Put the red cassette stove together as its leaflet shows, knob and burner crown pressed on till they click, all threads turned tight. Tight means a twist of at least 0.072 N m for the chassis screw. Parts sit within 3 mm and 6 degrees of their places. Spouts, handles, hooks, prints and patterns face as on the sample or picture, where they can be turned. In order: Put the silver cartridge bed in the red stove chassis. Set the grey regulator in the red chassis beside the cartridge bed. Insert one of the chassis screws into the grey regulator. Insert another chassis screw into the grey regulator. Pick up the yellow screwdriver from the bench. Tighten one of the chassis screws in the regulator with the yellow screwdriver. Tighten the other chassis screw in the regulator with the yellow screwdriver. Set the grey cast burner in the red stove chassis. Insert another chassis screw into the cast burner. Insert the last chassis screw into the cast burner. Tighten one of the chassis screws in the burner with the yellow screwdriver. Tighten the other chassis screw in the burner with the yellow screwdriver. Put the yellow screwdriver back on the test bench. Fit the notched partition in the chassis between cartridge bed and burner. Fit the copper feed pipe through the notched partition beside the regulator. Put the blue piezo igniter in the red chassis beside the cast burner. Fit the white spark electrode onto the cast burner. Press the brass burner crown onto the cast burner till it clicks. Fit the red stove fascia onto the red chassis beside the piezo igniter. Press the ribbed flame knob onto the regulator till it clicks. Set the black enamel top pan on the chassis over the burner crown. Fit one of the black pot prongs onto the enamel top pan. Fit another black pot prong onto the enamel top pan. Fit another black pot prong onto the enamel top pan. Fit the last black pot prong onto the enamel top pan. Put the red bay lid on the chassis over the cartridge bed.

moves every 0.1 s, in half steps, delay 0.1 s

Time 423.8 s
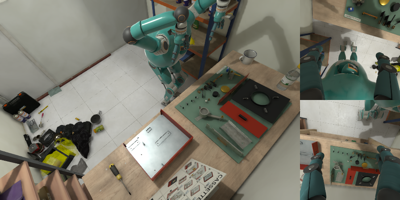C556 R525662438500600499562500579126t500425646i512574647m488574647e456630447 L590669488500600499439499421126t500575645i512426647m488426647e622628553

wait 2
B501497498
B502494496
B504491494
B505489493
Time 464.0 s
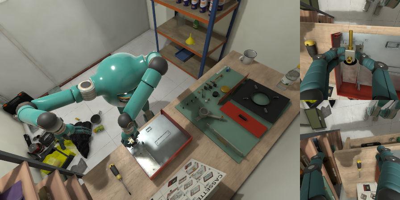C556 R376688320500600500582500557126t500425646i512574647m488574647e315658351 L444721324489599491575514564020t500519645i512482646m488483646e492633383

L499514503
hold
hold
L503500501
hold
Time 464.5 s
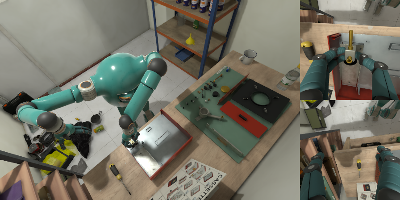C556 R375688320500600500582500557126t500425646i512574647m488574647e315658351 L444723324489599490575514564020t500519645i512482646m488483646e492633383

L500500500
hold
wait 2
L500508500
L500516500502504499500
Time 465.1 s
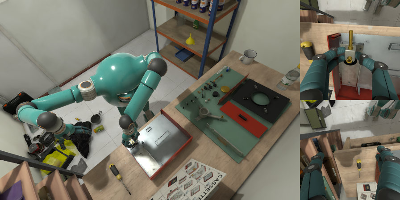C556 R375688320500600500582500557126t500425646i512574647m488574647e315658351 L444724324489599490575514564020t500519645i512482646m488483646e492633382

L500520500
L500518500
L500516500
L498512501
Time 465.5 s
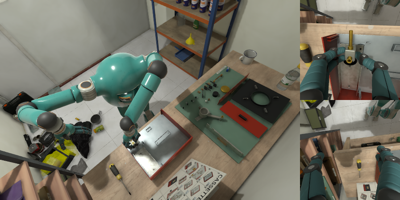C556 R375688320500600500582500557126t500425646i512574647m488574647e315658351 L444727324490599492577513563020t500519645i512482646m488483646e492635381

L498506501
L500502500
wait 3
Lt500487495i500510496m500511496
Lt500501500i500501500m500501500
Lt500501500i500499500m500499500
Lt500502500i500497500m500497500
Lt500503500i500496500m500496500
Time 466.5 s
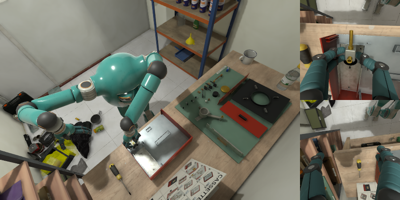C556 R375688320500600500582500557126t500425646i512574647m488574647e315658351 L444728324489599491577514563024t500522645i512481646m488481647e492636381

L500502500t500502500
hold
Lm500498500
Li500499500
hold
L500496500
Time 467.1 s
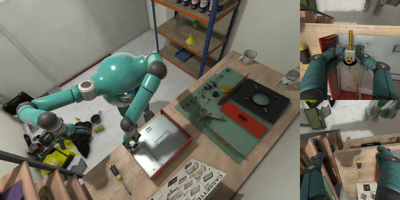C556 R375688320500600500582500557126t500425646i512574647m488574647e315658351 L444729324489599492577514563030t500524645i512477646m488477647e492636380

L500492500m500498500
L500478500m500499500
L500460500t500501500
L500452500
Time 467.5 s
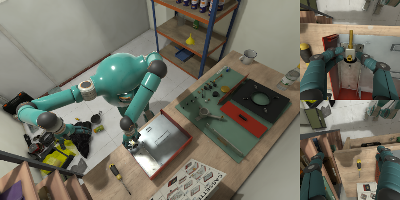C556 R375688320500600500582500557126t500425646i512574647m488574647e315658351 L444725324489599492577514563030t500524645i512477646m488476647e492635381

L500454500
L500468500
Li500499500
L500498500
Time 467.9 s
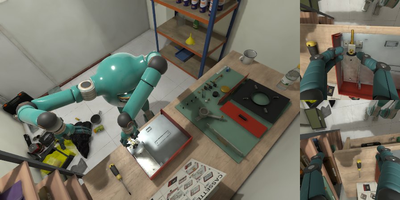C556 R375688320500600500582500557126t500425646i512574647m488574647e315658351 L444717324489599491577514563031t500525645i512476646m488476647e493631384

hold
hold
Lt500491500i500510500m500485500
Lm500481502
Li500508500m500481501
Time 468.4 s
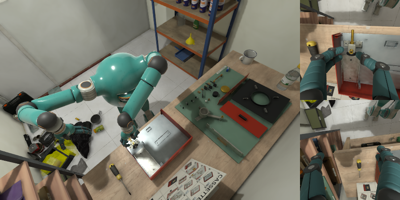C556 R375688320500600500582500557126t500425646i512574647m488574647e315658351 L444717324489599492577514563028t500519645i512482647m488465647e493631384

Lm500482500
Lm500485500
Lm500489500
Lm500492500
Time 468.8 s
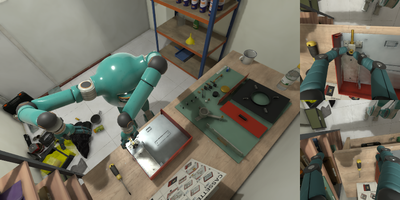C556 R375688320500600500582500557126t500425646i512574647m488574647e315658351 L444717324489599492577514563033t500516645i512485646m488446648e493631384

Lm500493500
Lm500493500
Lm500494500
Lm500494499
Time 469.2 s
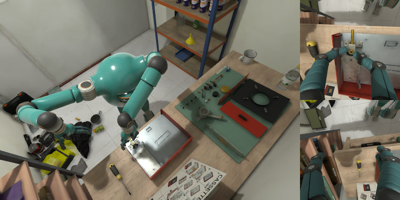C556 R375688320500600500582500557126t500425646i512574647m488574647e315658351 L444717324489599492577514563037t500516645i512485646m488438648e493631384

Lm500494499
Lm500490498
L506494504
L517490513m500494499
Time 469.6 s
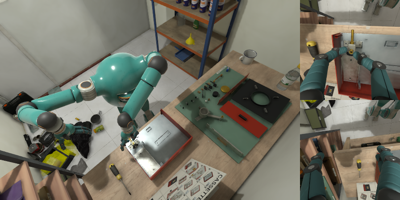C556 R375688320500600500582500557126t500425646i512574647m488574647e315658351 L444717325489599492577513563042t500516645i512485646m488429647e493631384

L536486528502498499500
L553484541503498497500
L566486554503498497500
L575490562501496497500
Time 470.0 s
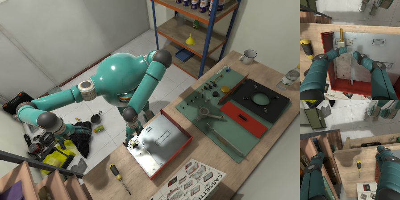C556 R375688320500600500582500557126t500425646i512574647m488574647e315658351 L455714333491599493576512564043t500516645i512485646m488426646e502625392

L579492563501496497500
L580492564503496497500
L579494563505496496500
L577496563e569498557
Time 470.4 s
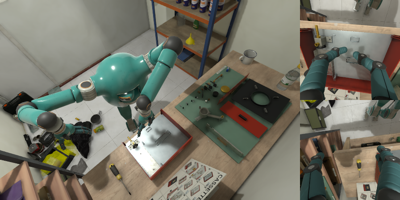C556 R375688320500600500582500557126t500425646i512574647m488574647e315658351 L470712346493600493574510566043t500516645i512485646m488426646e512621402

L577500563504498499500e577510561
L579502563503496497500e574514564
L580502564505496496500e570520568
L577500563503496497500e570528572
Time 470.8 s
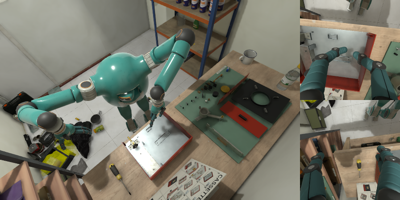C556 R375688320500600500582500557126t500425646i512574647m488574647e315657351 L490712361495600496573507568043t500516645i512485646m488426646e532623420

L577506563503496497500e573544575
L579508563503496497500e573558577
L579510563503498497500e570570580
L577510561503498497500e562578581
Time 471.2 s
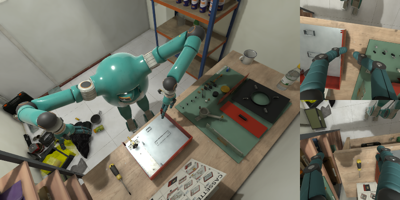C556 R375688320500600500582500557126t500425646i512574647m488574647e315658351 L507713375496600497571505570043t500516645i512485646m488426646e548636438

L574516560505496496500e553582578
L568524554e536570572
L551542540
L531554526502498499500
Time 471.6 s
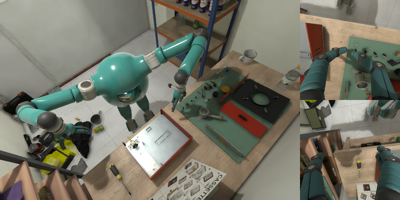C556 R375688320500600500582500557126t500425646i512574647m488574647e315657351 L522719387498600499570503572043t500516645i512485646m488426646e557651454

L514548512
L505536503
L500520500
hold
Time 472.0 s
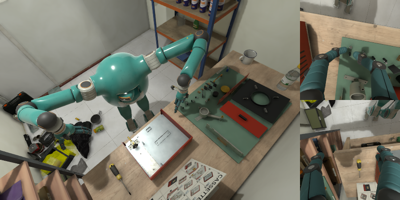C556 R375688320500600500582500557126t500425646i512574647m488574647e315657351 L524728389498600500569502572043t500516645i512485646m488426646e558653454

hold
hold
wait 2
L502510499
L504520499499500498500
